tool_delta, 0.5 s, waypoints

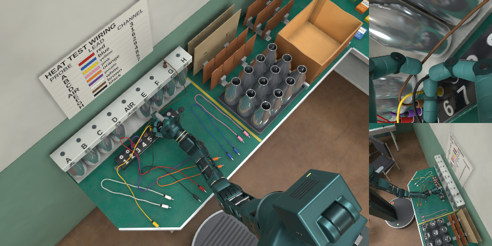R -122 1426 618, -67 45 59, 34 89 -30, 8, tips 0 -21 136, 6 4 133, -8 5 134. Base. Camera 1505, 1 92 39, 100 -1 0

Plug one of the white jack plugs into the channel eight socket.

R503507464497497518519t500499500i513507504m489507503 B500500500
